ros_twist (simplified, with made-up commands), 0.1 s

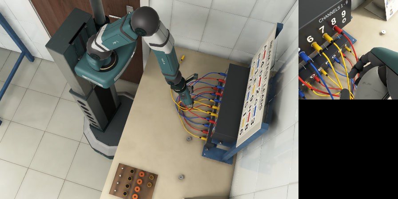R 499 105 1085, 18 63 -75, 46 -73 -50, 14, tips 17 26 106, 17 68 107, 6 43 73. Base. Camera 575 -499 2420, -18 33 -93, 88 47 -1

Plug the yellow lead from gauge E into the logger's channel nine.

twist: {linear: {x: -0.145, y: 0.191, z: -0.122}, angular: {x: -0.11, y: -0.48, z: 0.89}}
gripper: {position: 0.014}
thumb: {thumb_x: 0.000, thumb_y: 0.000, thumb_z: 0.000}
index: {index_x: 0.000, index_y: 0.000, index_z: 0.000}
middle: {middle_x: 0.000, middle_y: 0.000, middle_z: 0.000}
cmd_vel: {linear: {x: 0.000, y: 0.000}, angular: {z: 0.00}}
